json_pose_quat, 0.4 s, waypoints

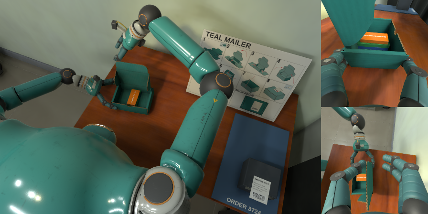R 511 114 998, -7 59 -80, 99 14 1, 37, tips 0 -28 145, 12 26 146, -12 26 147. L 434 123 783, 14 -90 -41, -99 -15 0, 111, tips 0 65 146, 12 -62 147, -12 -63 147. Base. Camera 22 -250 1644, 43 17 -89, 34 -94 -1
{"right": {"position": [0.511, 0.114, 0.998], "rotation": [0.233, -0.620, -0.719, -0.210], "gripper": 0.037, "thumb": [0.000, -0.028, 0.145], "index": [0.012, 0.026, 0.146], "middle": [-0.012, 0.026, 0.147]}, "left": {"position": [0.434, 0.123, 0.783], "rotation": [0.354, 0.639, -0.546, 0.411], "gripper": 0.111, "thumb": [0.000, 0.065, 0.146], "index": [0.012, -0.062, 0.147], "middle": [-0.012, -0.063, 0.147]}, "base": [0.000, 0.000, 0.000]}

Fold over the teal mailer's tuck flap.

{"right": {"position": [0.520, 0.095, 0.996], "rotation": [0.331, -0.574, -0.682, -0.308], "thumb": [0.000, -0.029, 0.145]}, "left": {"position": [0.433, 0.123, 0.779], "rotation": [0.356, 0.641, -0.545, 0.407], "gripper": 0.096, "thumb": [0.000, 0.052, 0.149], "index": [0.012, -0.050, 0.149], "middle": [-0.012, -0.050, 0.149]}}
